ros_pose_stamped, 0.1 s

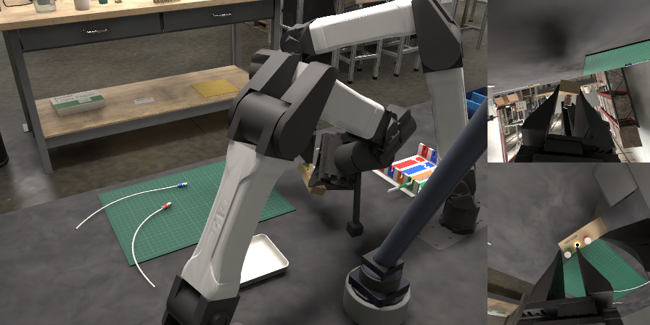R 320 -124 90, -2 7 -100, -74 67 6, 27. L 257 -98 56, 82 -7 -56, 32 88 36, 31. Camera -334 463 581, 73 -46 -51, -54 -84 -1
right_pose: {position: {x: 0.3198, y: -0.1244, z: 0.0898}, orientation: {x: -0.406, y: 0.913, z: 0.035, w: 0.005}}
right_gripper: {position: 0.0269}
left_pose: {position: {x: 0.2571, y: -0.0980, z: 0.0564}, orientation: {x: 0.234, y: 0.852, z: 0.086, w: 0.460}}
left_gripper: {position: 0.0313}

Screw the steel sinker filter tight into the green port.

right_pose: {position: {x: 0.3213, y: -0.1260, z: 0.0899}, orientation: {x: -0.413, y: 0.910, z: 0.031, w: 0.008}}
left_pose: {position: {x: 0.2570, y: -0.0980, z: 0.0564}, orientation: {x: 0.235, y: 0.852, z: 0.086, w: 0.460}}
left_gripper: {position: 0.0213}
